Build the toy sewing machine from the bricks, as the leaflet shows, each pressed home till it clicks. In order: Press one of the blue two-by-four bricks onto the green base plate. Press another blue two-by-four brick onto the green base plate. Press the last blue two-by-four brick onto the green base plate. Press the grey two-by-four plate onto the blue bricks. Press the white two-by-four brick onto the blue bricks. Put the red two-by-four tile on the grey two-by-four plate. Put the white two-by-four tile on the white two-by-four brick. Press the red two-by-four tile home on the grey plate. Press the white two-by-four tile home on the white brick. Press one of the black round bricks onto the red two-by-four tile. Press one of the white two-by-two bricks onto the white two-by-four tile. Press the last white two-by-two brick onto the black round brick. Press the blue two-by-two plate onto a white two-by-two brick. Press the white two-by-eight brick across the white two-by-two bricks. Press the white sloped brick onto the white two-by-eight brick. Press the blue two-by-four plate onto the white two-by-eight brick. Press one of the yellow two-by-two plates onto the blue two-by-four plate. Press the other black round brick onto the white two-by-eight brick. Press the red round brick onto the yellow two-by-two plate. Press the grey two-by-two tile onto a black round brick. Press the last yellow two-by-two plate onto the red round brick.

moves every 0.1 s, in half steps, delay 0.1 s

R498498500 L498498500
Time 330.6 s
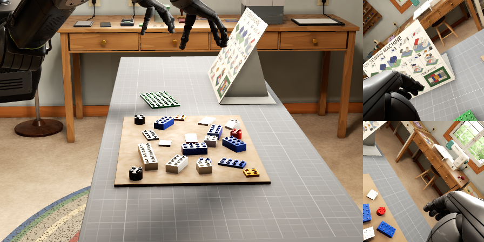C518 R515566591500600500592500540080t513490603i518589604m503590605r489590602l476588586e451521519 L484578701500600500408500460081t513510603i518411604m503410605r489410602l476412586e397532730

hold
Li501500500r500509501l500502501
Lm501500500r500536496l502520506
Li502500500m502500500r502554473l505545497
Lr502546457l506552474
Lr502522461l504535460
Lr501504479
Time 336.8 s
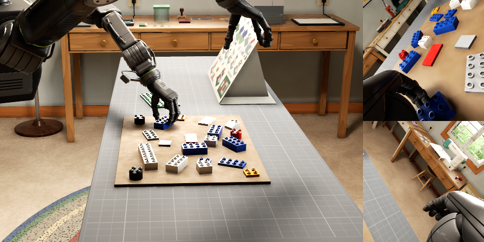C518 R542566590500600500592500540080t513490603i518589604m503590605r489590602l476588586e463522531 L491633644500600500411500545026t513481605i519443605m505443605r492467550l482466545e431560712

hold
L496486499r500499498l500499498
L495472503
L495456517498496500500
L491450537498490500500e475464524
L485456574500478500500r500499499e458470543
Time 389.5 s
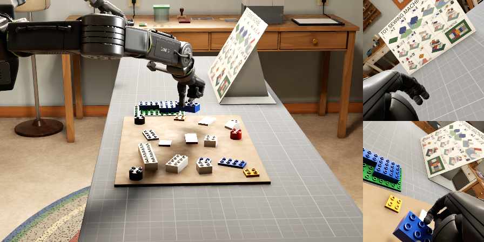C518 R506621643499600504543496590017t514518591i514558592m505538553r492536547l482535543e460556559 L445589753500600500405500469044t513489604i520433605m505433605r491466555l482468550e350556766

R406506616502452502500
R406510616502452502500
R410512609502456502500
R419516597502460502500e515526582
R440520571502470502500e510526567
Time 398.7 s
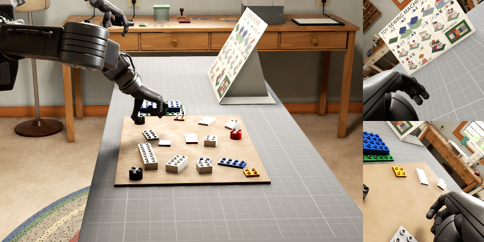C518 R482628624503600502594496534030t513510591i513569592m505536562r492534555l482533550e452559544 L445589752500600500405500469044t513489604i520433605m505433605r491466555l482468550e351556766

hold
hold
hold
R500526500t501502500i500498500
R500552502498500500500t501505500i500496500
R500558502i500496500
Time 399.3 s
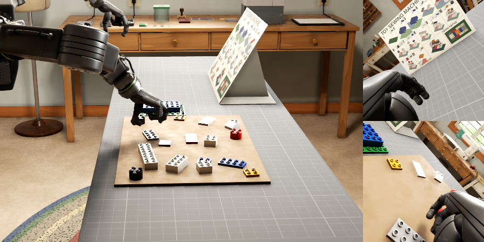C518 R482631623503600501595497530029t513511591i513568592m505536562r492534555l482533550e452562544 L445589752500600500405500469044t513489604i520433605m505433605r491466555l482468550e351556766

R500542502t500505500i500495500
R498520500t500503500i500495500
Ri500495500
Ri501495500
Rt501501500i501495500
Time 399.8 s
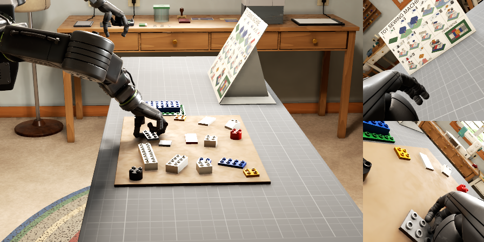C518 R482639623503600500595497530019t513517591i514561592m505536562r492534555l482533550e454564546 L445589752500600500405500469044t513489604i520433605m505433605r491466555l482468550e351556766

Rt501502500i501495500
Rt500499500i500499499
Rt500502499i500497498m500500499r500500499l500500499
Rt500504499i501496498m500500497r500500497l500500498
Ri501496499l501500498
Rt500505499i501495499m500500497l501500498
Ri500494499m500500497r500500498l501501498
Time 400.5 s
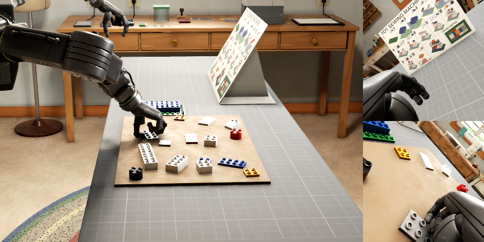C518 R482639623503600500595497530017t514518590i515558591m505537560r492534553l483533548e454564546 L445589752500600500405500469044t513489604i520433605m505433605r491466555l482468550e351556766

Rr500500498l500500498
Rm500500497r500500498l500500498
Rr499500498l500500498
R500494498
R500484500m500500498r500501498l500501498
R500470502e500480502
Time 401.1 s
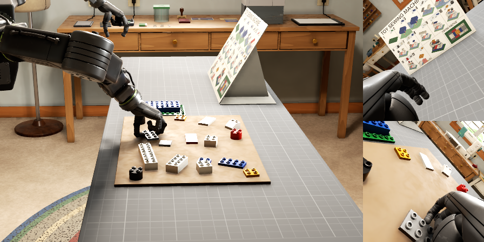C518 R482638623503600500595497530016t514519591i514558592m505537556r492533550l482533545e453564546 L445589753500600500405500469044t513489604i520433605m505433605r491466555l482468550e351556766

R501458512
R508450541502504500500i501494497m500501498r500501499l500501499
R518448574502508500500
R529446607504512500500
R533450629504514500500e555474625
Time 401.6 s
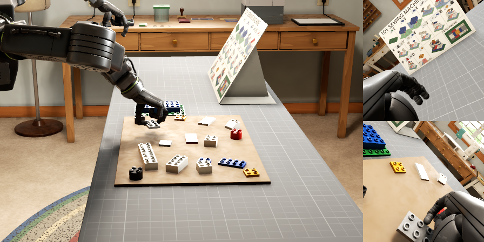C518 R484630629503600501596497528016t514519591i514558592m505537553r492535548l482534543e456560551 L445589752500600500405500469044t513489604i520433605m505433605r491466555l482468550e351556766

R536464644506516501500i501494498r499501499e550480643
R535480650506518501500e540484660
R537494652508518501500e526488663
R537502652508518501500e512498660
R536512642508516499500
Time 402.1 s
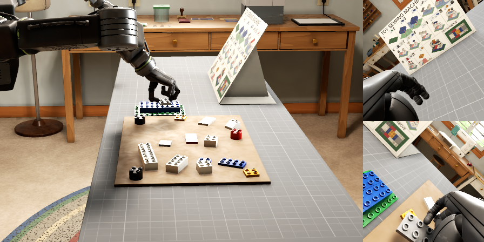C518 R492623663502600504599498515016t514519591i514558592m505538552r491536547l482535543e467555589 L445589753500600500405500469044t513489604i520433605m505433605r491466555l482468550e350556766

R531518625506514499500
R523530586504510498500
R514538547504506498500
R507530517
hold
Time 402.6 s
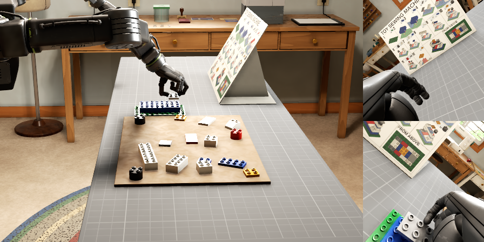C518 R498629685502600507600498506016t514519591i514558592m505538552r491536547l482535543e465562608 L445590753500600500405500469044t513489604i520433605m505433605r491466555l482468550e350556766

hold
hold
hold
R500506496508500503500
R501512494514498505500
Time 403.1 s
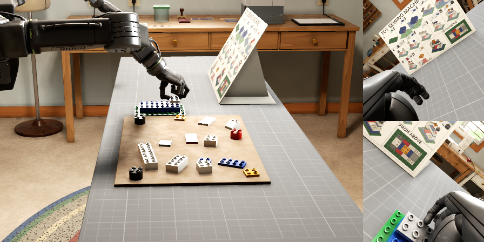C518 R498630685502600508600497506016t514519591i514558592m505538552r491536547l482535543e465563607 L445590753500600500405500469044t513489604i520433605m505433605r491466555l482468550e350556766

R501514494514498505500
hold
hold
R496500498
R498500496
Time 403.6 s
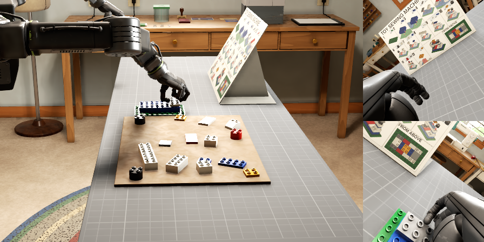C518 R498632685500599515600499507016t514519591i514558592m505538552r491536547l482535543e466565605 L445589753500600500405500469044t513489604i520433605m505433605r491466555l482468550e350556766

R501500494
R502500496
R504500500
R502500502
R498500504
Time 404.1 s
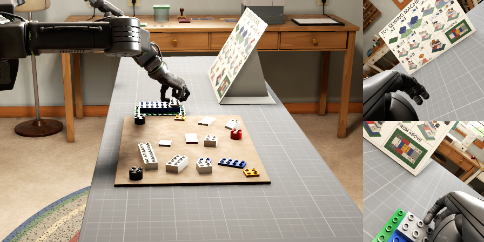C518 R499632685500599515600499507016t514519591i514558592m505538552r491536547l482535543e466565605 L445589753500600500405500469044t513489604i520433605m505433605r491466555l482468550e350556766

R494500499
R492500497e500494502
hold
R496500496
hold
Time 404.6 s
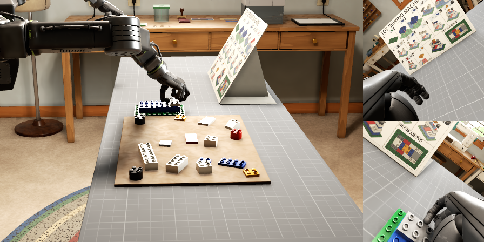C518 R498632685500599515600499507016t514519591i514558592m505538552r491536547l482535543e466564605 L445590753500600500405500469044t513489604i520433605m505433605r491466555l482468550e350556766

hold
R500504496t499509496i502489495m500500501r500500501l500500501
R502508496t500516493i503483491m500500502
R502514496t501520491i504479489m500500501
R502522496
R502528496m500500499r500501499l500500499
R502532498t502520492i504479489
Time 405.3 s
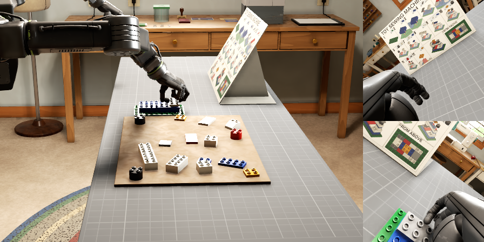C518 R498633685500599515600499507016t514519591i515558592m505538554r491536548l482535544e466565605 L445589752500600500405500469044t513489604i520433605m505433605r491466555l482468550e351556766

R502528498499500506500
R502526498499498510500
hold
R502526498500500502500
hold
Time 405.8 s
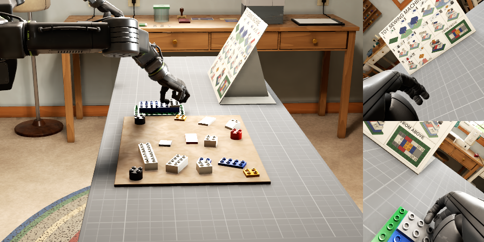C518 R498634685496599515600502508017t515518590i514558590m505538553r491536547l481535543e466566605 L445589752500600500405500469044t513489604i520433605m505433605r491466555l482468550e351556766

hold
hold
hold
R500512496t501516495i503484494
R500500498t500506499i501494499
R500496498t500499500i499500500
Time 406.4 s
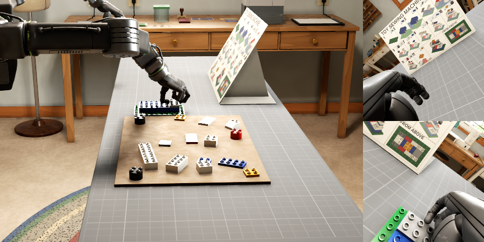C518 R498634685497599515600502508017t515518590i515558590m505538553r491536547l481535543e466566605 L445589753500600500405500469044t513489604i520433605m505433605r491466555l482468550e351556766

R500494498t499498500i499501500
R498494498i499502500
R498490498i500502500
R498482498i500503501m500499502r500500501l500500501
R498472498m500500505r500498505l501498502e498480500
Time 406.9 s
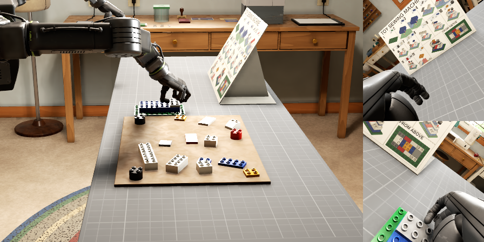C518 R498633685497599515600502508020t514516591i514559590m505538553r491536547l481535543e466565605 L445589753500600500405500469044t513489604i520433605m505433605r491466555l482468550e351556766

R498458498t499501500m500500505r500499503l501498504
R498450498i499501500m500500505r500498505l500499503
R498460498m500500505r500500503l500500502
R498478498l500501503
Ri500501500m500500503r500500502
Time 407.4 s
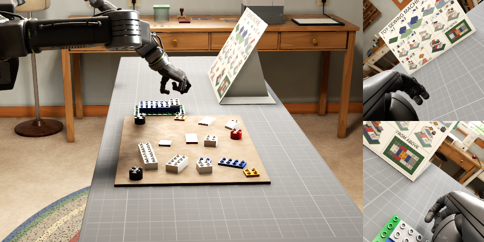C518 R498625685497599515600502508020t514517591i514562591m505537561r492535553l482533547e466560603 L445589753500600500405500469044t513489604i520433605m505433605r491466555l482468550e350556766

hold
hold
Rt500499501i500501502
Rt501496507i500506509m499500510
Rt501486512i501516513m499510527r500500501
Rt501478512i504523511m499535540
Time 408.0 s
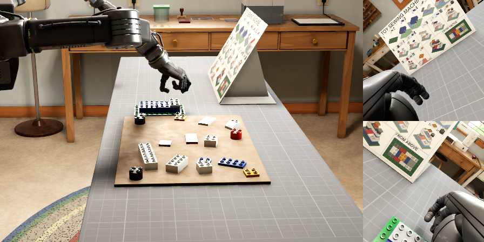C518 R498624685497599515600502508028t514512597i513569600m504537573r492534555l482534549e466560603 L445589753500600500405500469044t513489604i520433605m505433605r491466555l482468550e350556766

Rt499478506m501546533
Ri504510500m501540516r500499501l500499501
Ri503503499m501525502
Rt499497500m500512500
Rm500506500l501500500
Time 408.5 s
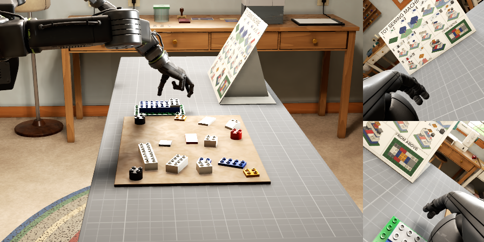C518 R498624685497599515600502508080t513490603i519587605m505587605r492533556l482533550e466560603 L445589753500600500405500469044t513489604i520433605m505433605r491466555l482468550e350556766

hold
Ri501503499
Rt500502501i501501500m500498500
R499494488498498500500t500501500i501502499m500499500
R500488472498494500500
R501484444498486500500
R501482414498478500500i500503499e506480410
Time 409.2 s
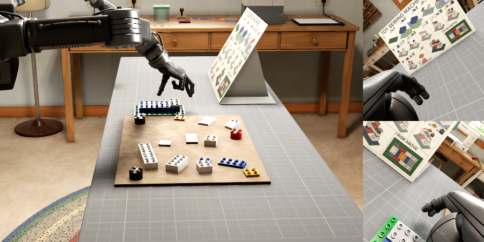C518 R499623682497599514600502510080t513490603i520585606m505588605r492533556l482533550e466559599 L445590753500600499405500469044t513489604i520433605m505433605r491466555l482468550e350556766

R502484388496470500500e500476382
R501486370496464498500e490478361
R502488360494462497500e479484354
R501490356494462497500e466486355
R501492354494462499500
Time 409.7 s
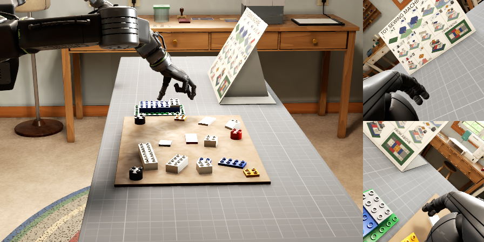C518 R499620657496599510594501533080t513490603i520587605m505588605r492533556l482533550e464554570 L445589753500600499405500469044t513489604i520433605m505433605r491466555l482468550e350556766

R501496354494460499500
R503496354496460500500
R503498354496460498500
R503498356496462498500e423508393
R501500356494462495500
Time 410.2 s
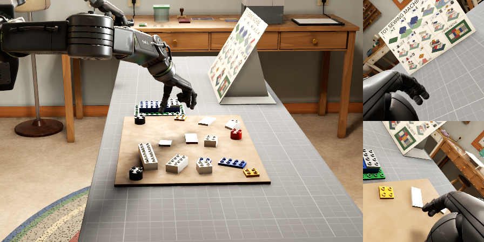C518 R500619626495600505581501559080t513490603i520587605m505588605r492533556l482533550e450556541 L445589752500600500405500469044t513489604i520433605m505433605r491466555l482468550e350556766

R500500357496462496500
R501502356496460496500
R503506356496460496500
R503508356496460496500
R502510362496462496500
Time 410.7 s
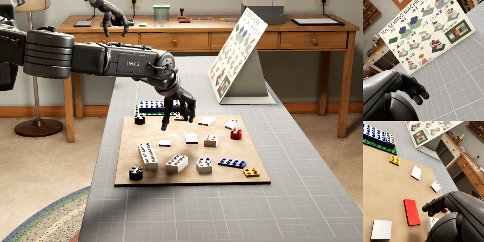C518 R501620594497600502561500580080t513490603i520587605m505588605r492533556l482533550e433561526 L445589752500600500405500469044t513489604i520433605m505433605r491466555l482468550e351556766

R501510372496464496500
R499512394496470496500
R499514422496478498500
R498512452498486498500
R500508478
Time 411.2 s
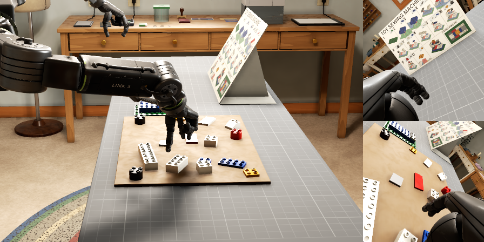C518 R501623571500600500542500591080t513490603i520587605m505588605r492533556l482533550e427564522 L445589752500600500405500469044t513489604i520433605m505433605r491466555l482468550e351556766

hold
hold
R498498500
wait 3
R498498502
hold
hold
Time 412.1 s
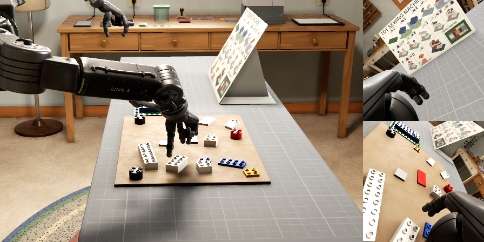C518 R501624568500600500540500592080t513490603i520587605m505588605r492533556l482533550e426564522 L445589752500600500405500469044t513489604i520433605m505433605r491466555l482468550e351556766

R498498502
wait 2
R496518502500498500500t500504501i500497500m500497500
R494536503t500506501i500496500m500495500
R494546503t500505501i500496500
R496542502i500500499m500495500
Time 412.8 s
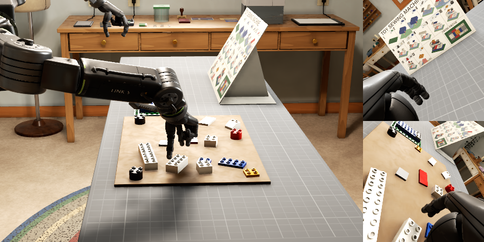C518 R501628569500600500539500592076t513494604i520581607m505585605r492533556l482533550e427565522 L445589752500600500405500469044t513489604i520433605m505433605r491466555l482468550e351556766

R498530500i500502499m500495500
R498520500i500503498m500495500
Rt500495499i501508498m500495500
Rm500495500
Rm500495500
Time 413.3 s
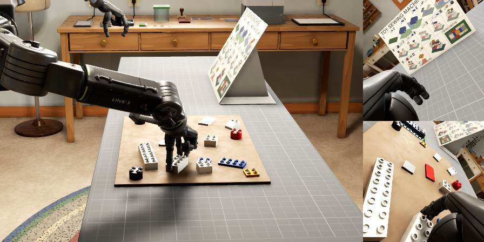C518 R501633569500600500539500592073t513494604i520582607m505578605r492533556l482533550e428565523 L445589752500600500405500469044t513489604i520433605m505433605r491466555l482468550e351556766

Ri500503499m500495500
Rm500495500
Rm500495500
Rm500495500
Rm500495500
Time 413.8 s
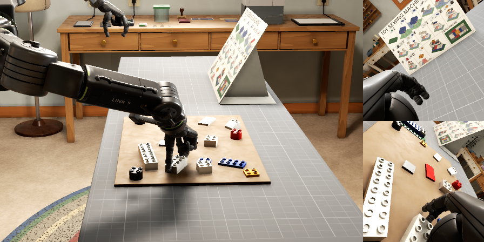C518 R501633569500600500539500592074t513491604i520587605m505570605r492533556l482533550e428565523 L445589752500600500405500469044t513489604i520433605m505433605r491466555l482468550e351556766

Rm500495500
Rm500495500
Rt500503501m501500500
Rt500515503i500495501m500496499r500500498
Rt500528503i499489502m500491497l500500498
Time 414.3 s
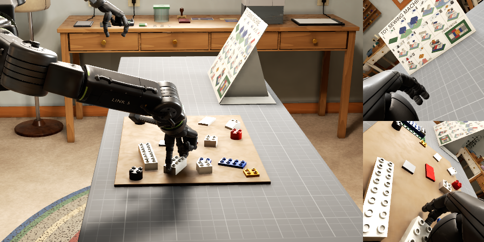C518 R501633569500600500539500592073t513491604i520586605m505566606r492533556l482533550e428565523 L445589752500600500405500469044t513489604i520433605m505433605r491466555l482468550e351556766

Rt501535502i499485503m499484495r500500497
Rt500530501m500482495
Ri500495500m500478493r500500498l501500498
Rt499526500r500500498
Ri500497500r500500498l501500498
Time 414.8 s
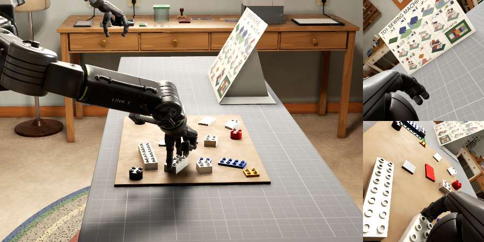C518 R501633569500600500539500592059t514500606i519572608m505570606r492533553l482533547e428565523 L445589752500600500405500469044t513489604i520433605m505433605r491466555l482468550e351556766

Rr500500498l500500498
Rt499520501i500498500m499483496
R498498500t499507501i500499500m500494499r500501500l500500501
R498496500t500499500i500501500m500501500r500500501
Rt500499500
R498492500t500499500i500502500m500502500
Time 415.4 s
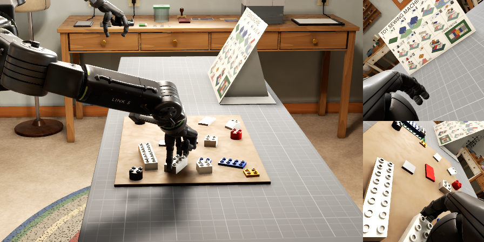C518 R501633569500600500539500592063t514497605i519573608m505572606r492533552l482533547e428565523 L445589752500600500405500469044t513489604i520433605m505433605r491466555l482468550e351556766

R498484500t500499500i500502500m500502500
R498474500t500497499i500504499m500507500r500500501
R498466500t499495498i500509498m500512499r500500502l500500501
R498462500t499495499i500510498m500515500
R500464500t499495499i501511498l500499502
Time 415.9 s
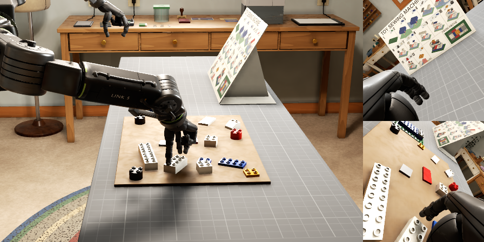C518 R501628569500600500539500592076t513493604i519580607m505583605r492533553l482533547e427565522 L445589752500600500405500469044t513489604i520433605m505433605r491466555l482468550e351556766

R500470500t499498500i501507498r500500501l500500501
Ri500504499r500500501l500500501
Rl500500501
Ri500502499r500501501
Rl500500501
